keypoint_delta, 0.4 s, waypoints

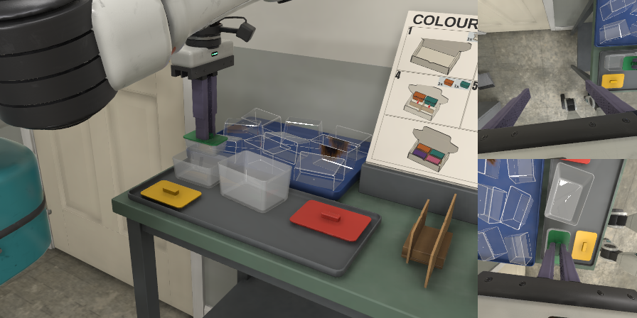R -62 329 854, 0 100 0, -55 0 -84, 11. L -309 206 976, 0 100 0, 89 0 -46, 128. Base. Camera 439, 0 41 91, 100 -1 0

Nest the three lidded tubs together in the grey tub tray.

R490513506495500491507500509 L500500500 B500500500
